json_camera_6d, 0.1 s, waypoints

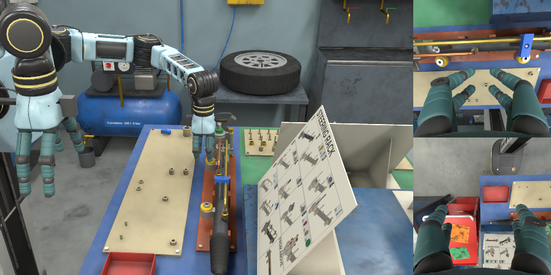R -252 45 647, 0 88 48, 6 -48 88, 112, tips 19 -66 131, 19 66 131, -19 66 131, -19 -66 131. L -7 47 1157, 1 88 48, -11 48 -87, 24, tips 19 20 131, 19 -20 131, -19 -20 131, -19 20 131. Base. Camera 757, 0 -88 -47
{"right": {"position": [-0.252, 0.045, 0.647], "rotation": [-0.998, -0.031, 0.053, 0.061, -0.476, 0.877], "gripper": 0.112, "thumb": [0.019, -0.066, 0.131], "index": [0.019, 0.066, 0.131], "middle": [-0.019, 0.066, 0.131], "ring": [-0.019, -0.066, 0.131]}, "left": {"position": [-0.007, 0.047, 1.157], "rotation": [0.994, 0.040, -0.100, -0.106, 0.476, -0.873], "gripper": 0.024, "thumb": [0.019, 0.020, 0.131], "index": [0.019, -0.020, 0.131], "middle": [-0.019, -0.020, 0.131], "ring": [-0.019, 0.020, 0.131]}, "base": [0.000, 0.000, 0.000]}

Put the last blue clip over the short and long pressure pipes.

{"right": {"position": [-0.252, 0.045, 0.647], "rotation": [-0.998, -0.029, 0.054, 0.061, -0.474, 0.878], "gripper": 0.112, "thumb": [0.019, -0.066, 0.131], "index": [0.019, 0.066, 0.131], "middle": [-0.019, 0.066, 0.131], "ring": [-0.019, -0.066, 0.131]}, "left": {"position": [-0.044, 0.016, 1.243], "rotation": [0.986, 0.080, -0.143, -0.164, 0.472, -0.866], "gripper": 0.026, "thumb": [0.019, 0.021, 0.131], "index": [0.019, -0.021, 0.131], "middle": [-0.019, -0.021, 0.131], "ring": [-0.019, 0.021, 0.131]}, "base": [0.000, -0.001, 0.000]}
